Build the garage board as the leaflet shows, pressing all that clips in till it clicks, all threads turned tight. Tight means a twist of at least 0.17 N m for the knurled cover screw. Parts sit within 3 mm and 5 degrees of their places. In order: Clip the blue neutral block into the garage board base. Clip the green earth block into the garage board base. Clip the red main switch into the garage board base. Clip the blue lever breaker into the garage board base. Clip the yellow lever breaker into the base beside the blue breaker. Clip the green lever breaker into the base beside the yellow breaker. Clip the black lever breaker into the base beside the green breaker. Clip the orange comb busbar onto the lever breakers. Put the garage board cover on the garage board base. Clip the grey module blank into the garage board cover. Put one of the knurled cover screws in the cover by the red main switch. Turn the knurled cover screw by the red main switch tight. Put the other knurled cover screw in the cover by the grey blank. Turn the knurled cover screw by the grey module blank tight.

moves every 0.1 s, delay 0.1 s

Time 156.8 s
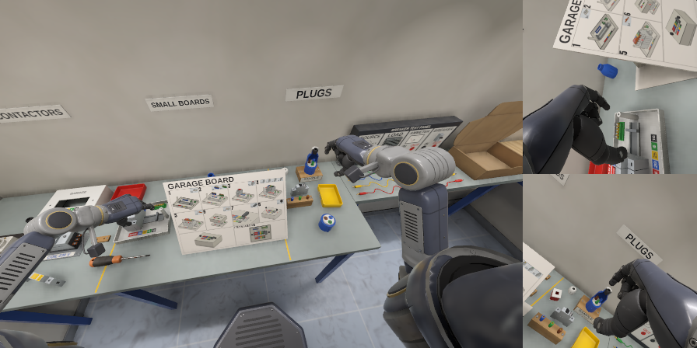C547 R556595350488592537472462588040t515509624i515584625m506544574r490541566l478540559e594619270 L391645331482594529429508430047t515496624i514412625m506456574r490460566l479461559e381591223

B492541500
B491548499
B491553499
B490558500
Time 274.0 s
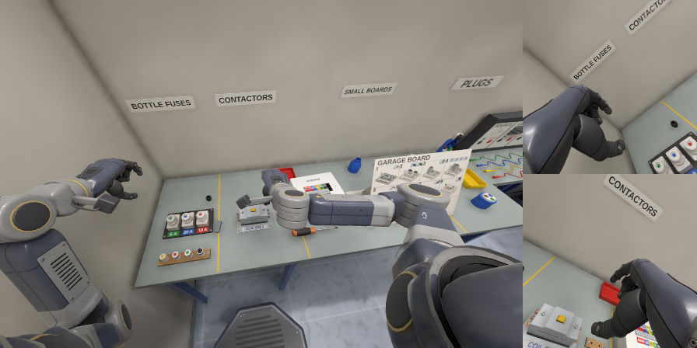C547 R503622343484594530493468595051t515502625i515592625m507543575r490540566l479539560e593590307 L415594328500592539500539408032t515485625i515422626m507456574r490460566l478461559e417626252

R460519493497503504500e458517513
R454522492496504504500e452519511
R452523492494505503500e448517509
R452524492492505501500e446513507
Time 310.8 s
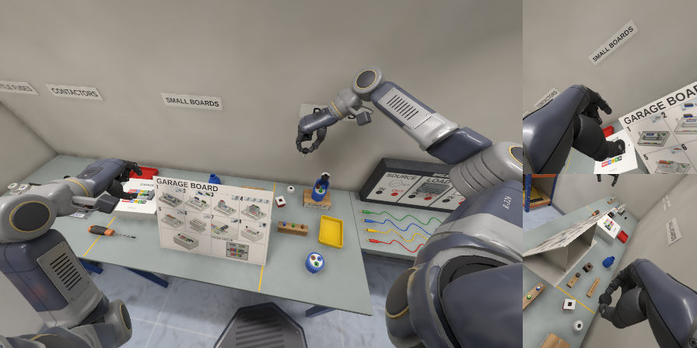C547 R539595366496600500400496507008t515531624i516563625m507545563r490542556l478542551e606558303 L415594328500592539500539408032t515485625i515422626m507456574r490460566l478461559e417626252

hold
hold
hold
R499500498
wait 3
Rt502512497r500501499 B501502501
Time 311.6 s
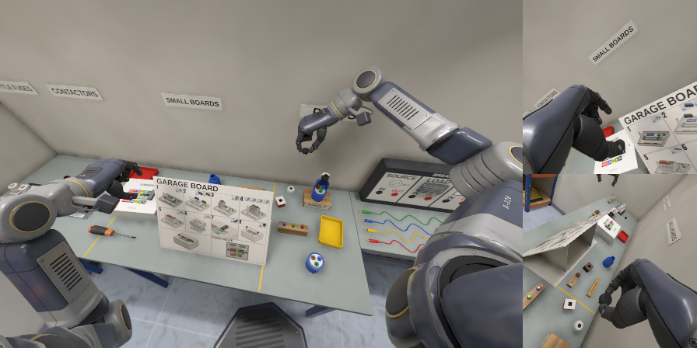C547 R539596366496600500400496507008t515531624i516563625m507545563r490542556l478542551e606558303 L415594328500592539500539408032t515485624i515422626m507456574r490460566l478461559e417626251

B502507505
B504515511
B507523517
B510531522
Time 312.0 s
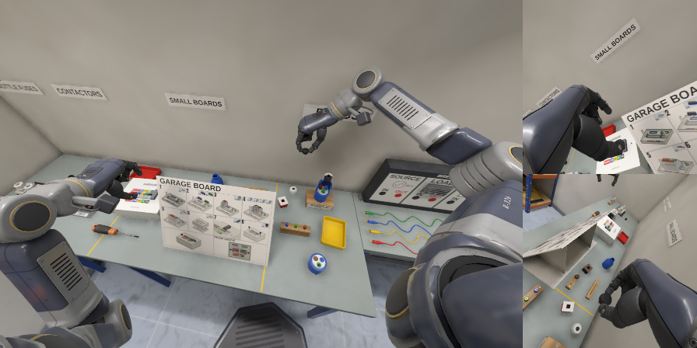C547 R538596366495600500400495507008t515531624i516563625m507545563r490543556l478542550e602558305 L415594328499592539500539408032t515485625i515422626m507456574r490460566l478461559e413626251

R495499499 B511538528
B512544533
B514549536
B516555539
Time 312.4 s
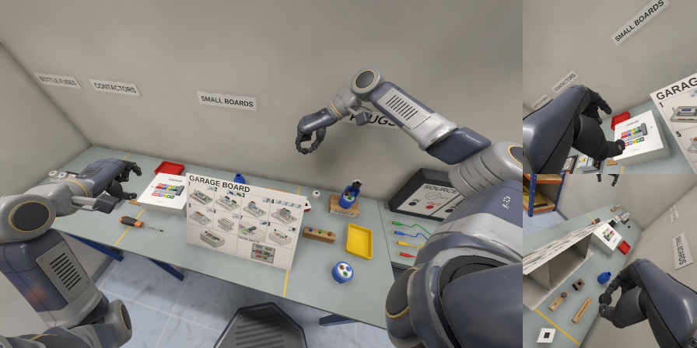C547 R538596366496600500400496507008t515531624i516563625m507545563r490543556l478542550e606558303 L415595328500592538501538408032t515485625i515422626m507456574r490460566l478461559e417626251

B516559543
B517563546
B518565548
B518567549
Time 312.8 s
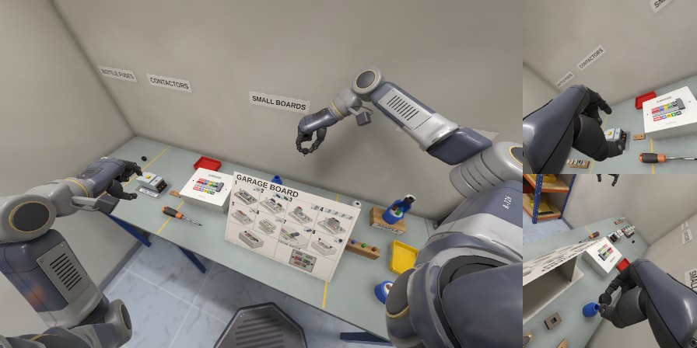C547 R539596366496600500400496507008t515531624i516563625m507545563r490543556l478542550e606558303 L415594328500592538500538408032t515485624i515422626m507456574r490460566l478461559e416626251

B518568550
B518568550
B518566549
B517564547
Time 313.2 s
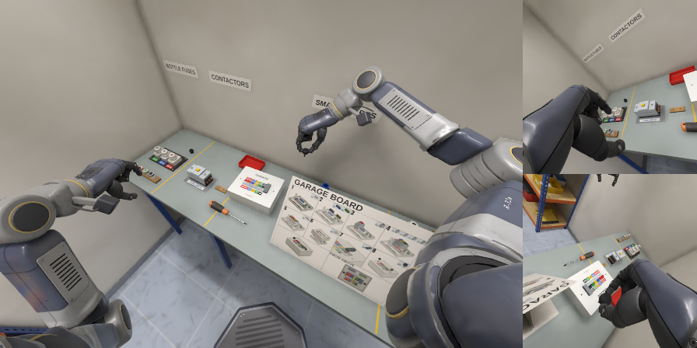C547 R539596366496600500400496507008t515531624i516563625m507545563r490543556l478542550e607558303 L416594328500592539500539408032t515485624i515422626m507456574r490460566l478461559e417626251

B517561545
B516557542
B515552538
B513547534
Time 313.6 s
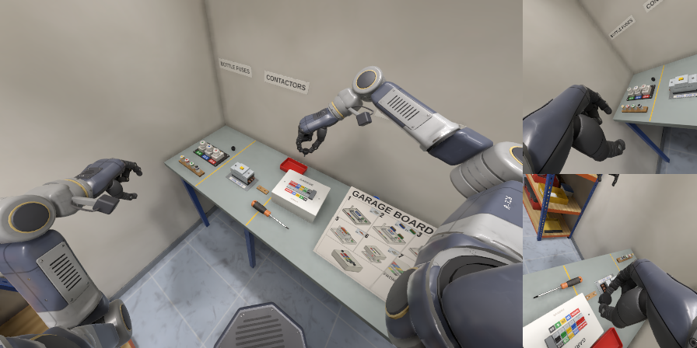C547 R539596366496600500400496507008t515531624i516563625m507545563r490543556l478542550e607558303 L416595328500592539500539408032t515485625i515422626m507456574r490460566l478461559e418626251

B512541530
B510534525
B508527520
B506520515
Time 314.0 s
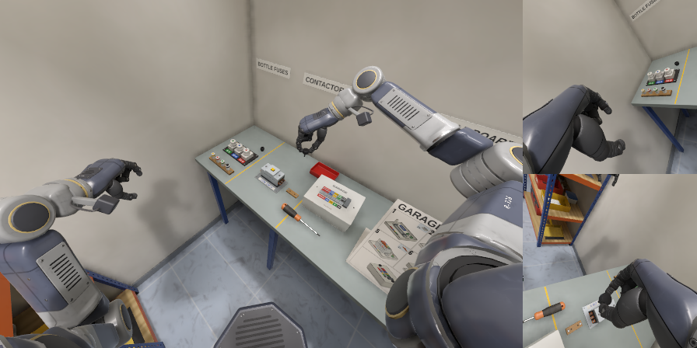C547 R539595366496600500400496507008t515531624i516563625m507545563r490543556l478542550e608558303 L416595328500592539500539408032t515485625i515422626m507456574r490460566l478461559e418626251

B504512509
hold
hold
hold
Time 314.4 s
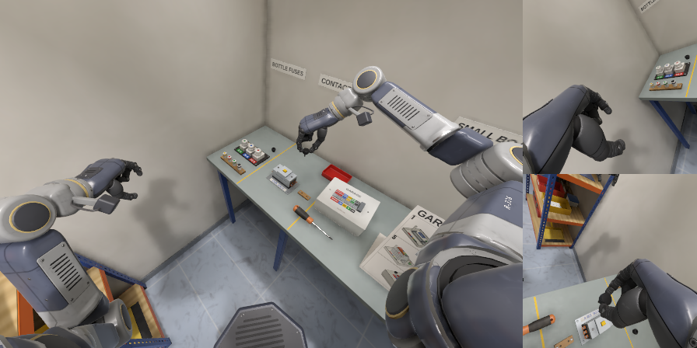C547 R539595366496600500400496507008t515531624i516563625m507545563r490543556l478542550e608558303 L416595328500592539500539408032t515485624i515422626m507456574r490460566l478461559e419626251

hold
hold
hold
hold
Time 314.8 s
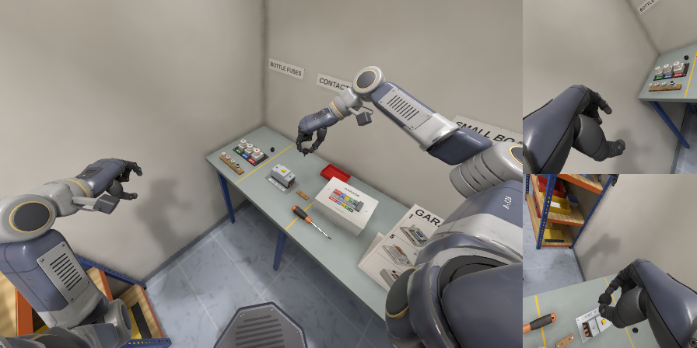C547 R539596366496600500400496507008t515531624i516563625m507545563r490543556l478542550e606558303 L415594328500592539500539408032t515485625i515422626m507456574r490460566l478461559e417626252

hold
hold
R507506500500501500500
R513514501
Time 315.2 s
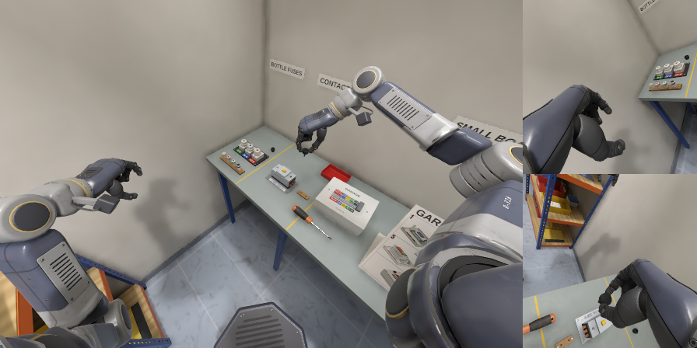C547 R539596366496600500400496507008t515531624i516563625m507545563r490543556l478542550e607559303 L415594328500592539500539408032t515485624i515422626m507456574r490460566l478461559e417626251

R520523503500502500500
R526528504500503500500
R530533505501504500500e508515489
R533535505501504500500
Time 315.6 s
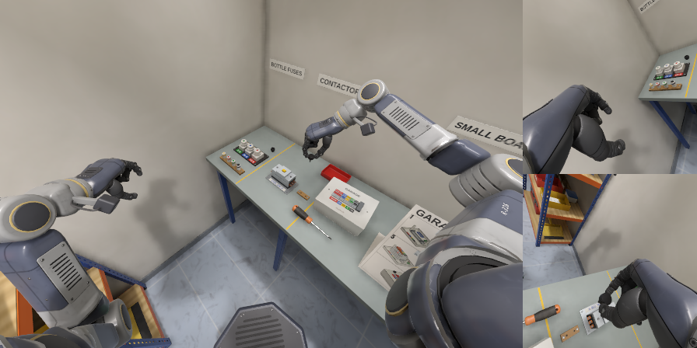C547 R547605368496600500401496510008t515531624i516563625m507545563r490543556l478542550e609564300 L416594328500592539500539408032t515485625i515422626m507456574r490460566l478461559e417626251

R533536505500504500500
R532536505500504500500
R533536505500504499500e500516496
R533536505500504499500e499514496
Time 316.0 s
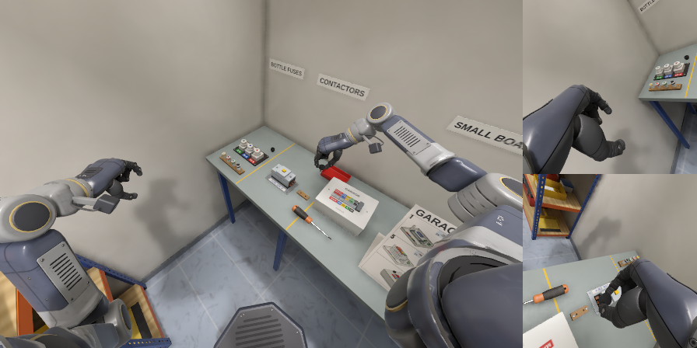C547 R563623371495600501402495517008t515531624i516563625m507545563r490543556l478542550e611574296 L415594328500592539500539408032t515485625i515422626m507456574r490460566l478461559e417626252

R531536505501504500500e497515499
R529537505501504500500e494517502
R522537503e492516504
R513536501500502499500e491515505
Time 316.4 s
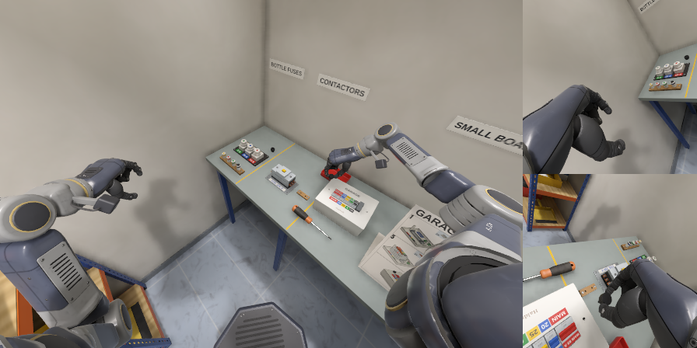C547 R575638374495600501403495522008t515531624i516563625m507545563r490543556l478542550e610579295 L415594328500592539500539408032t515485624i515422626m507456574r490460566l478461559e417626251

R506528501
R502519500
R500509499
hold
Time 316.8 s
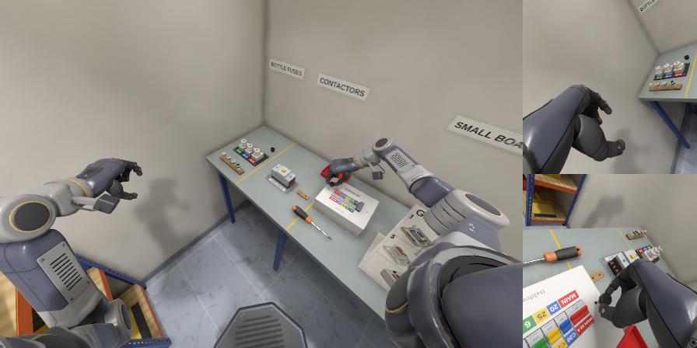C547 R579651374496600501403496524008t515531624i516563625m507545563r490543556l478542550e606585296 L415594328500592539500539408032t515485625i515422626m507456574r490460566l478461559e417626251

R499499498
hold
R499500499t500512496
R498502500
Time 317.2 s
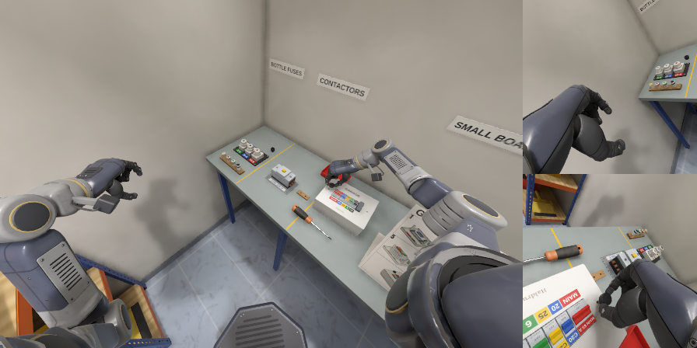C547 R579651374496600501403496524008t515531624i516563625m507545563r490543556l478542550e606585296 L415594328500592539500539408032t515485625i515422626m507456574r490460566l478461559e417626252

R497505500501501499500
R497506500
R499505499
R500504499
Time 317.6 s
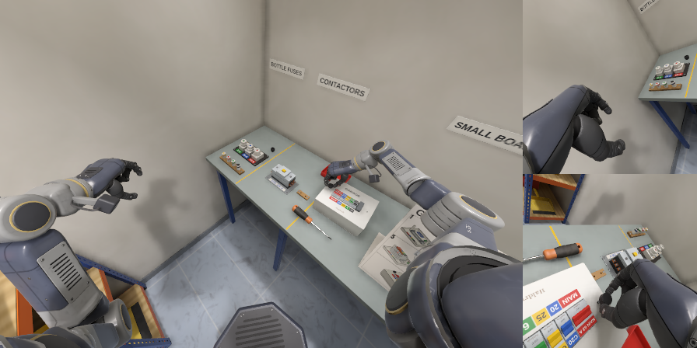C547 R579654375497600502403497525008t514531624i516563625m507545563r490543556l478542550e606587296 L415594328500592539500539408032t515485624i515422626m507456574r490460566l478461559e417626251

R500504499
R499505499
R500505499
hold
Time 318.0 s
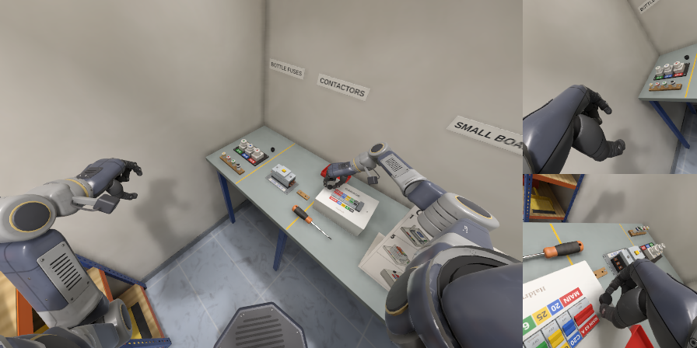C547 R579656375497600502403497525008t514532624i516563625m507545563r490543556l478542550e605587297 L415594328500592539500539408032t515485625i515422626m507456574r490460566l478461559e417626252

R500501498
hold
Rt502512497
hold
Re497506500
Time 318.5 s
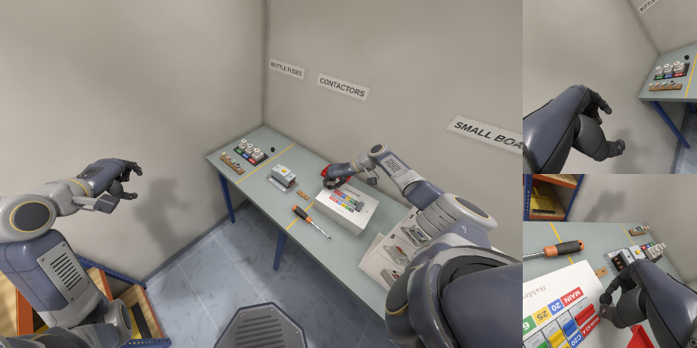C547 R579657375497600502403497525007t514532624i515563625m507545563r490543556l478542550e605588297 L415594328500592539500539408032t515485624i515422626m507456574r490460566l478461559e417626252

Re494513499
Re491516499
Re490517499
Re489516500
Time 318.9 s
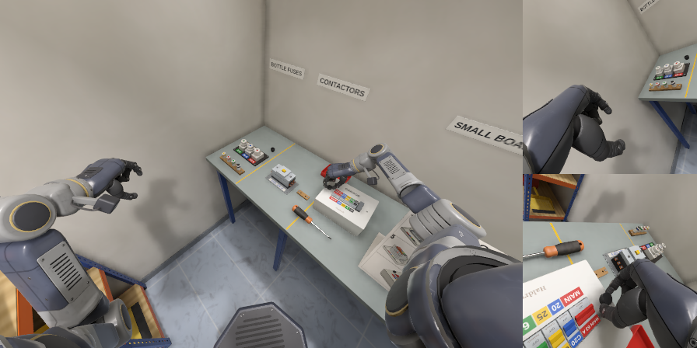C547 R579656375497600502403496525007t515532624i515563625m507545563r490543556l478542550e602594296 L415594328500592539500539408032t515485624i515422626m507456574r490460566l478461559e417626252

Re488516501
R499501498e487515501
Re487514502
Re486513503
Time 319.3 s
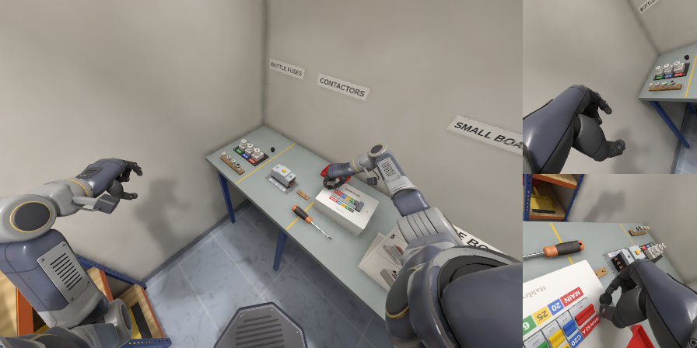C547 R579656375497600502403497525007t514532624i515563625m507545563r490543556l478542550e599599296 L415595328500592539500539408032t515485624i515422626m507456574r490460566l478461559e417626252

Re485512504
Re485511504
Re485509505
hold
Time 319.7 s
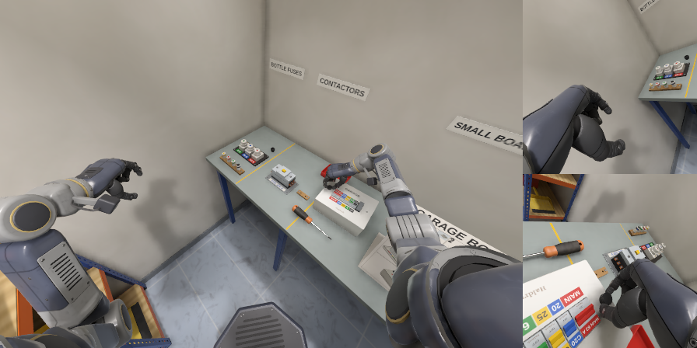C547 R579656375497600502403497525007t514532624i515563625m507545562r490543556l478542550e593604296 L415595328500592539500539408032t515485625i515422626m507456574r490460566l478461559e417626252

hold
hold
R500501498500510500500t503517494i502484495
R500501498500521500500t504519494i503483495
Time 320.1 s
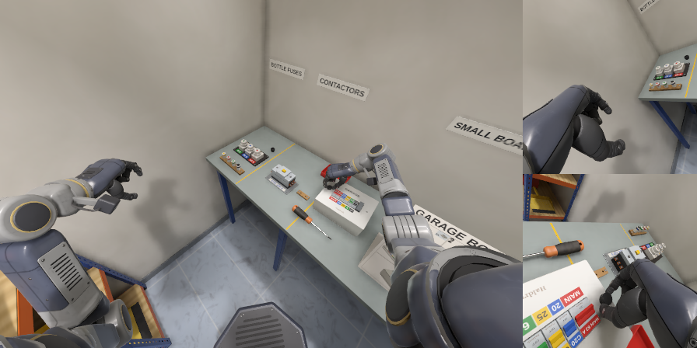C547 R579657375497600502404497526007t514532624i515563625m507545562r490543556l478542550e591606297 L415595328500592539500539408032t515485625i515422626m507456574r490460566l478461559e417627251

R500501498500533500500
R499502497500542500500i503482494
R499502497500546500500
R498502498499547500500
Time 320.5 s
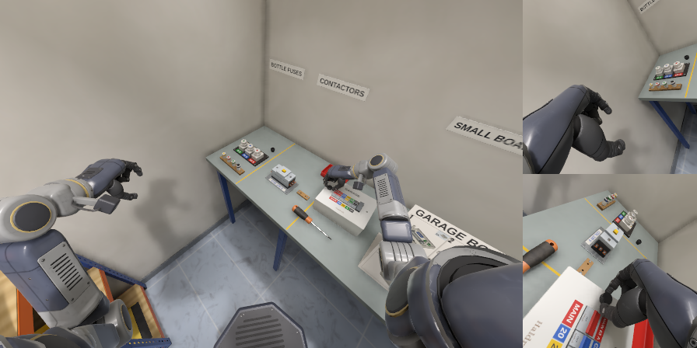C547 R579657375499600504430497571007t514533624i516563625m507545562r490543556l478542550e588617284 L415595328500592539500539408032t515485625i515422626m507456574r490460566l478461559e417627252

R498502499499545500500
R498502499500543500500
R497502499500541500500
R497502499500540500500
